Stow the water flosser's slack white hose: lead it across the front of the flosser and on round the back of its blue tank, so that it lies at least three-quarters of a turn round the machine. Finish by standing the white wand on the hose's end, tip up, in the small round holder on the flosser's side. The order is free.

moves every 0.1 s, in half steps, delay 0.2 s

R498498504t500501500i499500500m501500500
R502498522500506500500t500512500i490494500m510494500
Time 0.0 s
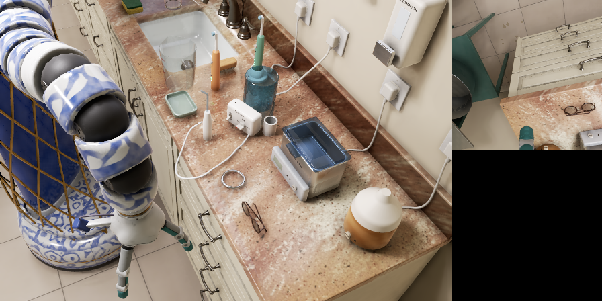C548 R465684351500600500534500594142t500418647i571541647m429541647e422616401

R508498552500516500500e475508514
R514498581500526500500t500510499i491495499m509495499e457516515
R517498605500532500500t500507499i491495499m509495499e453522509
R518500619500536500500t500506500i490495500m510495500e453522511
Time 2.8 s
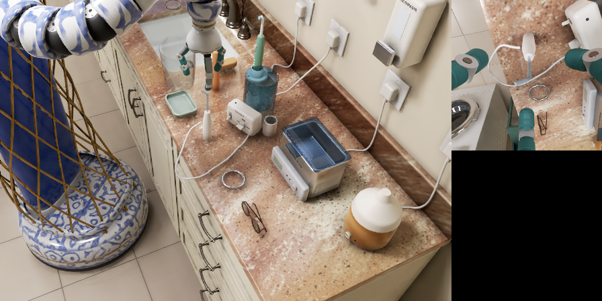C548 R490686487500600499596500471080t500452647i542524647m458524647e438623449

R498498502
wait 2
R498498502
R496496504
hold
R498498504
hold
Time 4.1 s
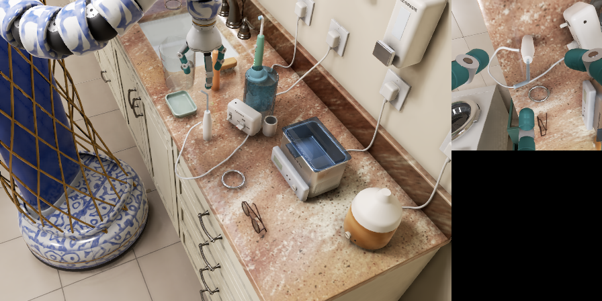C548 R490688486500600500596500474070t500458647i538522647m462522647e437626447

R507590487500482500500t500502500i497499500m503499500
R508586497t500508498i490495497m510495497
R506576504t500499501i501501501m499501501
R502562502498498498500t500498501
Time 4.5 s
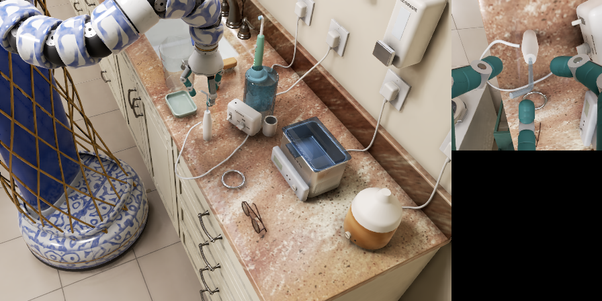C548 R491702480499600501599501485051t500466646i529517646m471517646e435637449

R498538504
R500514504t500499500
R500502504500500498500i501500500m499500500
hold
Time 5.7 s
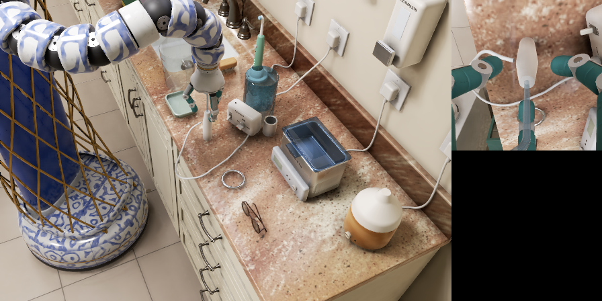C548 R492713480499600500599501486053t500466647i530517647m470517647e434641451

R500506500t500505500i496498500m504498500
R500512500
R500516500t500505500i496498500m504498500
R498516500t500505500i496497500m504497500
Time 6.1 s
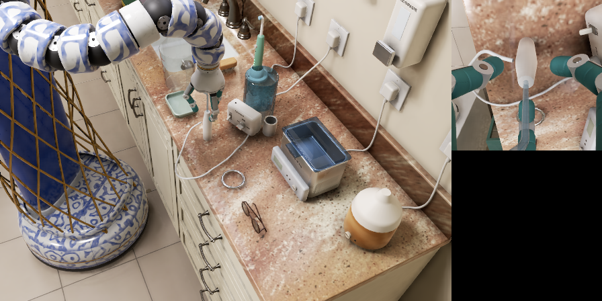C548 R492714480499600500599501486046t500469647i527516647m473516647e434642451

Rt500505500i496497500m504497500
Rt500505500i496497500m504497500
R498500502t500505500i496498500m504498500
Rt500505500i496498500m505498500
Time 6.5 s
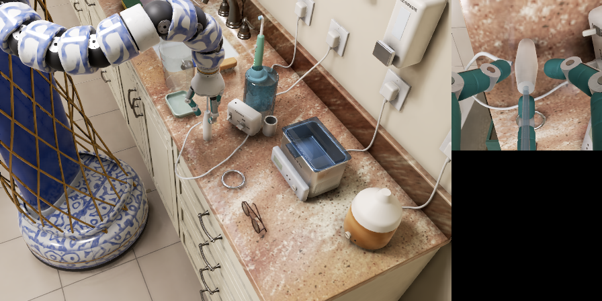C548 R492716480499600500599501486035t500475647i523513647m477513647e433643452

Rt500505500i496498500m505498500
Rt500505500i496498500m504498500
Rt500505500i495498500m504497500
Rt500505500i495498500m504497500
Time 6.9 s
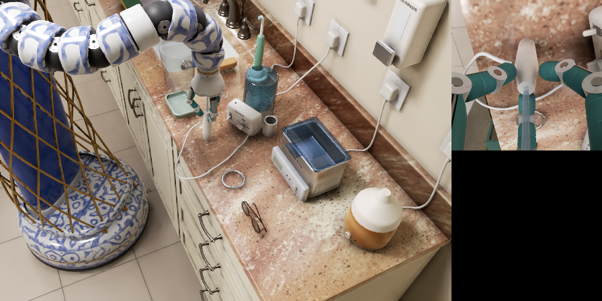C548 R492716480499600500599501486024t500482647i518510647m482510647e433643452

Rt500505500i495497500m504497500
Rt500503500i496497500m502499500
Rt500505498i494496497m507496497
Rt500514492i482490489m519489489
Rt500519489i478487484m524486484
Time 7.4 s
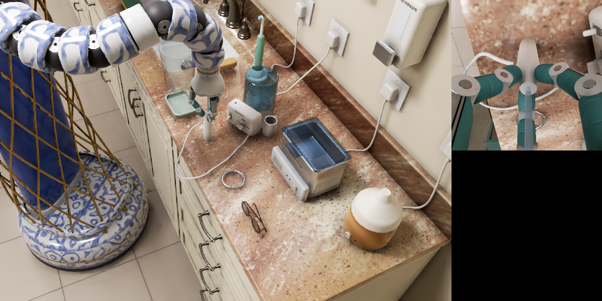C548 R492716480499600500599501486015t500486647i514508647m486508647e433643452

hold
Rm522487485
Rt500517490i479488486
hold
R498494504
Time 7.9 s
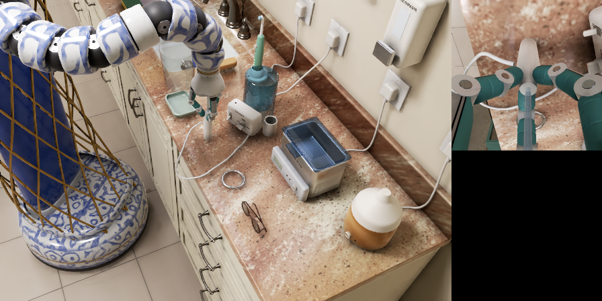C548 R492716480499600500599501486013t500487646i513508646m486508647e433643452

R501474510500500498500
R502450522
R501428544e521464509
R503422568e530464524
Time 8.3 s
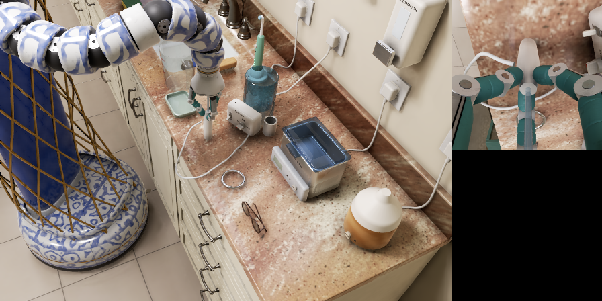C548 R492714480500600500599500486013t500488646i513508646m486508647e434642451

R510436592t500519489i477486483m525486482e543474549
R521456603t500521487i474484480m528484479e551488569
R541476607t500523485i471483477m530483476e562494588
R559488604
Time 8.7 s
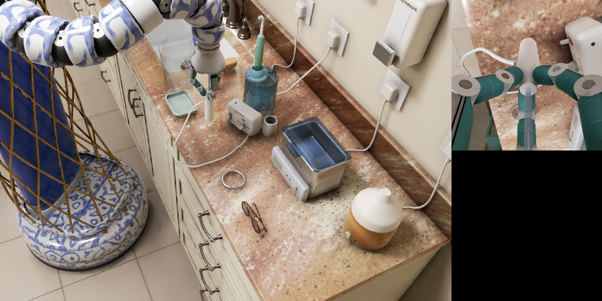C548 R493702492501600500599500486013t500488646i513508646m487508646e440637458

R575496597498500500500
R581496593
R586494588
R588488584
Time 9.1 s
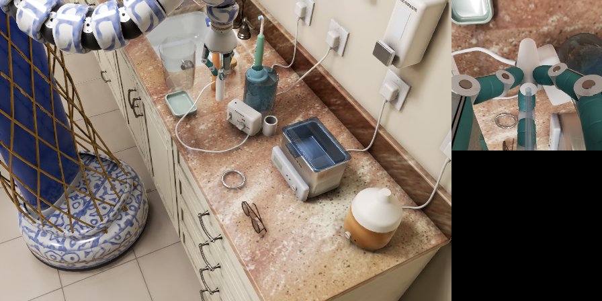C548 R504700510500600500599500486012t500488646i513508646m487508646e452636477

R585488568
R584484552
R583484534500510496500
R583484514500528496500
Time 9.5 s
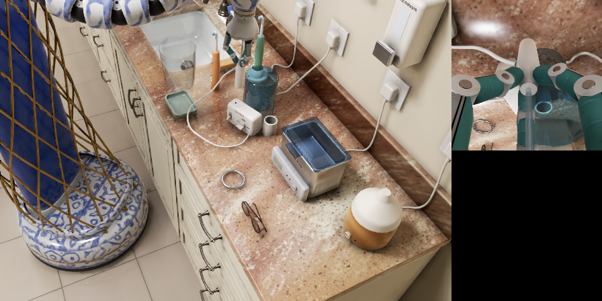C548 R520698524499600500599501486012t500488646i513508646m487508646e463632498

R576488497500548498500e549460567
R567490487498564498500
R559494486498574498500e543464545
R555498484498580496500e540474529
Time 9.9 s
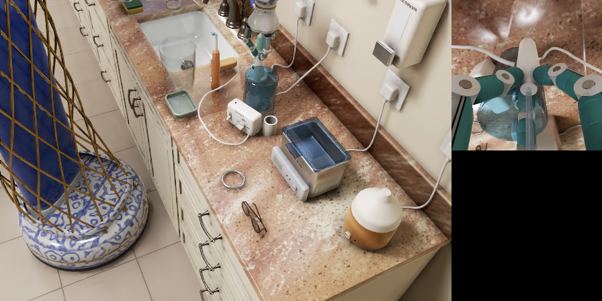C548 R534696526499600501595501468012t500488646i513508646m487508646e472624511

R553498480498584496500e545482513
R554504472498584498500e548484501
R556504468500582498500e554478492
R548506463500576498500e545474487
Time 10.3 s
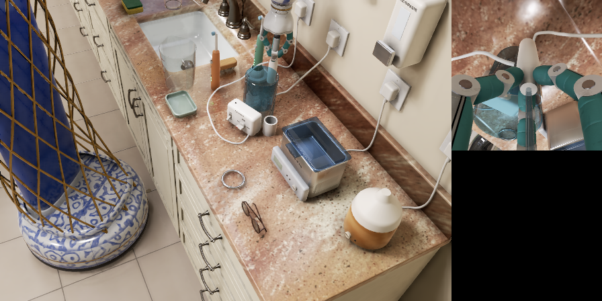C548 R544697523499600500569500427012t500488646i513508646m487508646e480619516

R535506459500572498500e535478480
R529504456500568498500
R523506450500568498500
R516504443500572498500
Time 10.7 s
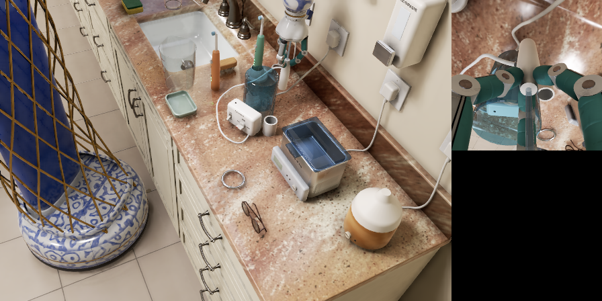C548 R552698517500600500529500404012t500488646i513508646m487508646e488614514

R510500437500576498500
R499498430500580498500
R481496421500580500500
R462498420500574500500
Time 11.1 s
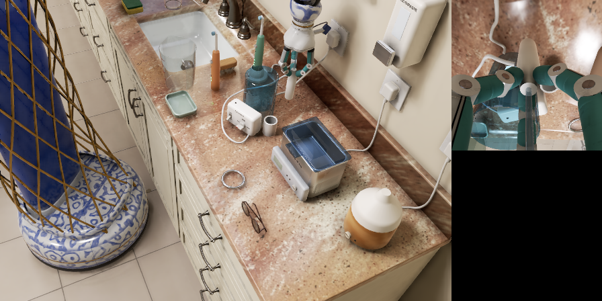C548 R556699506500600500484500401012t500488646i513508646m487508646e493604509

R447500431498558500500
R436508448498540500500
R440510468498524500500
R450506479
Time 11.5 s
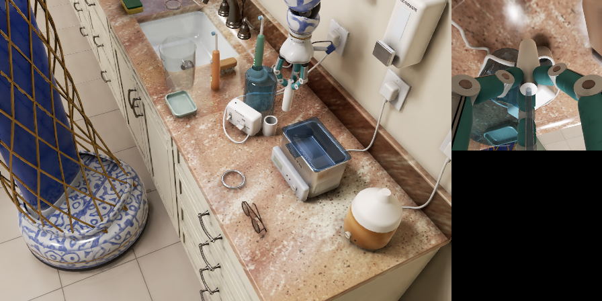C548 R549699493500600500445500416012t500488646i513508646m487508646e490597505

R467504490
R484500495500502500500
hold
hold
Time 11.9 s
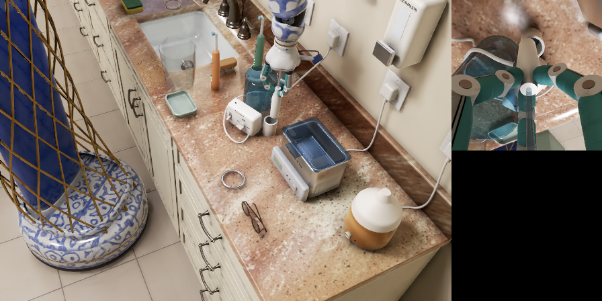C548 R541701489500600500439500421012t500488646i513508646m487508646e487594505

R498498502498500500500
R494502498
R490506495
R490512495
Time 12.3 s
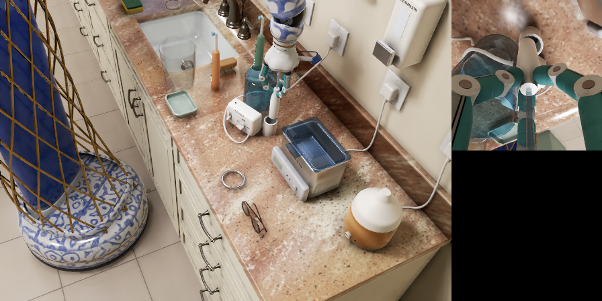C548 R541701489500600500438500421012t500488646i513508646m487508646e487594505

R494516496
R496520498
R496524500
R496528500t500522486
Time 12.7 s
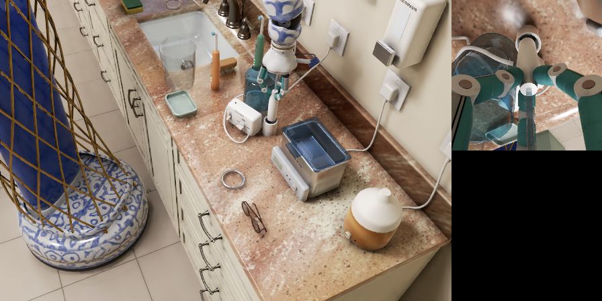C548 R540703488500600500438500421012t500488646i513508646m487508646e487595504

R498530500
R498530500
R498530502
R498526502
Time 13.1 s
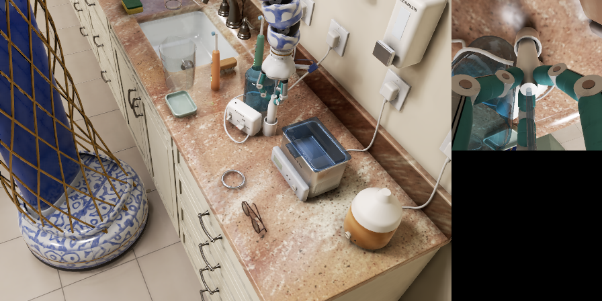C548 R540709488500600499438500421012t500488646i513508646m487508646e487600504

R498522502
R498516502
R498512502
hold
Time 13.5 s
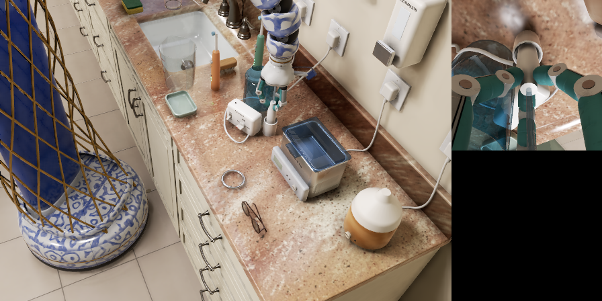C548 R540714488500600499438500421012t500488646i513508646m487508646e488604503

hold
hold
hold
hold
hold
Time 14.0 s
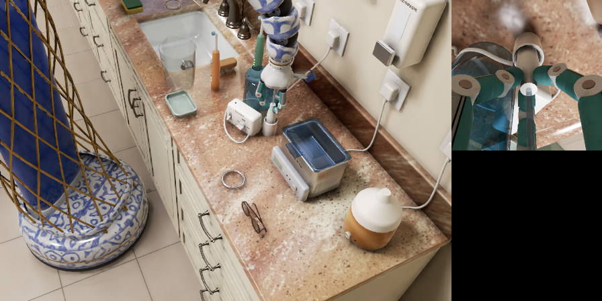C548 R540715488500600499438500421012t500488646i513508646m487508646e488604503

R496498500
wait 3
Rt500517491i477486484m524487484
R498500500t500506498i492495496m509495496
Rt500499500i501500500m499500500
Rt500497500i502502500m497502500
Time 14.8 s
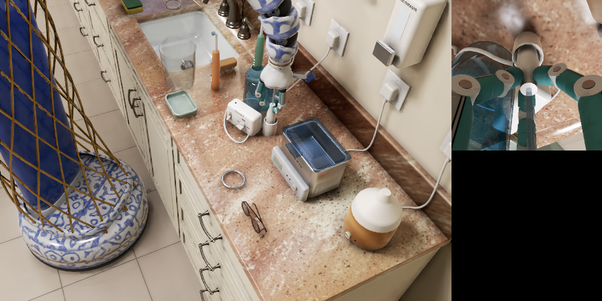C548 R540715488500600499438500421013t500488646i513508646m487508646e488604503

Rt500496499i504502499m496502499
Rt500482499i515508499m486509499
Rt500472500i525514500m477514500
Rt500474500
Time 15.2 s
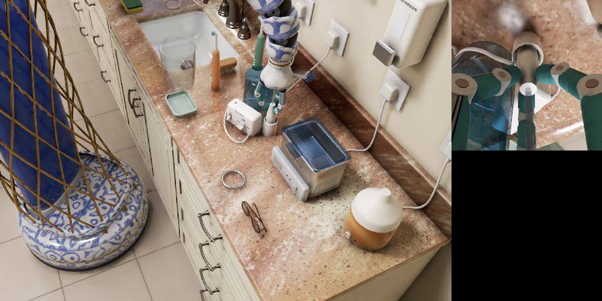C548 R540715488500600499438500421021t500483646i516510646m483510646e488605503

R498498502t500486500i512507500
hold
hold
hold
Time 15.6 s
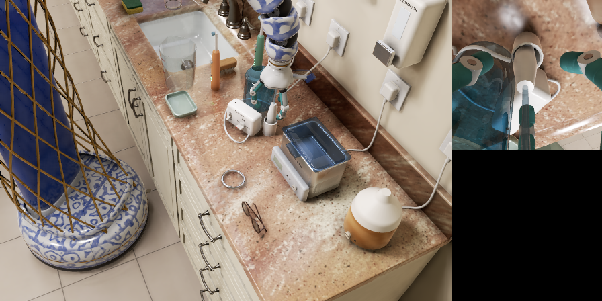C548 R540715488500600499438500421073t500455646i539523646m462522646e488605503

hold
R498486500
R498474500
R498458502
R498446504
R500428502
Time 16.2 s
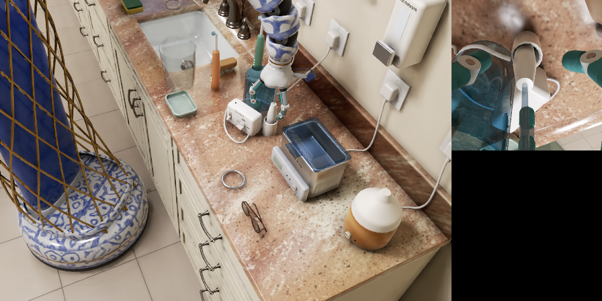C548 R540713488500600499438500421074t500455646i539523646m461523646e488601503

R498412502500500498500e485438511
R496400500500500496500e475434514
R496396502500500494500
R498416500
